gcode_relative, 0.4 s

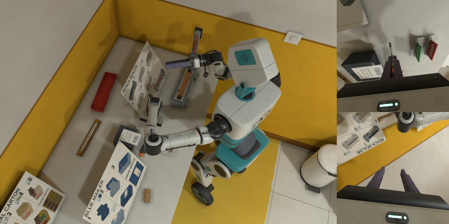R 461 173 455, 61 77 -17, -52 55 66, 58. L 357 400 72, -16 30 -94, -88 -48 0, 5. Base. Camera -275 925 1788, 34 -36 -87, -68 -73 4

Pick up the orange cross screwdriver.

T2 G91 G1 X12.0 Y-21.5 Z47.2 A-7.4 B7.3 C21.2 S0.3
